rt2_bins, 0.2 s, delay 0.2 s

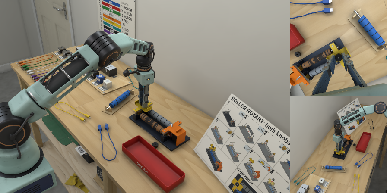R 648 125 100, 0 0 -100, 23 97 0, 26. Base. Camera -72 -739 888, 54 63 -56, 77 -64 2

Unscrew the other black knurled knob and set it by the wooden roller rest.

0 128 128 129 128 128 166 255 128 128 128
